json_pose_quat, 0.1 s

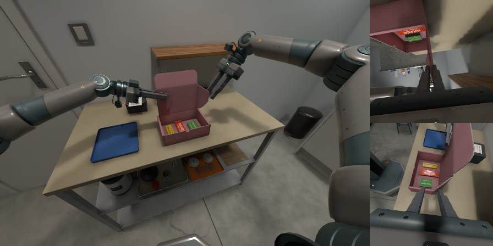R 678 -261 184, -6 58 -81, 99 12 1, 41. L 698 -33 187, 11 -94 -33, 99 11 0, 9. Base. Camera 139 -19 485, 75 -16 -65, -21 -98 0
{"right": {"position": [0.678, -0.261, 0.184], "rotation": [0.226, -0.630, -0.714, -0.206], "gripper": 0.041}, "left": {"position": [0.698, -0.033, 0.187], "rotation": [0.431, 0.545, 0.609, -0.384], "gripper": 0.009}, "base": [0.000, 0.000, 0.000]}

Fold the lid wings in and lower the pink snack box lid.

{"right": {"position": [0.667, -0.235, 0.184], "rotation": [0.231, -0.627, -0.716, -0.202], "gripper": 0.040}, "left": {"position": [0.699, -0.033, 0.186], "rotation": [0.433, 0.539, 0.614, -0.381], "gripper": 0.000}}
